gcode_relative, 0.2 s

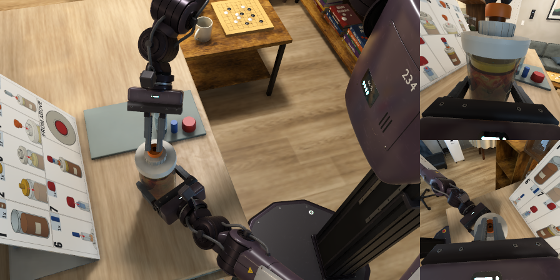R 538 -61 200, 11 69 -71, 99 -16 1, 13. L 538 -63 59, 54 -82 -21, -83 -55 0, 85. Base. Camera 513 390 884, -12 -55 -83, -99 12 6

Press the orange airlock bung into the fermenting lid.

T1 G91 G1 X-1.4 Y0.6 Z-8.0 A-0.8 B0.8 C0.1 S12.8
T2 G91 G1 X0.0 Y0.0 Z0.0 A0.0 B0.0 C0.0 S76.0
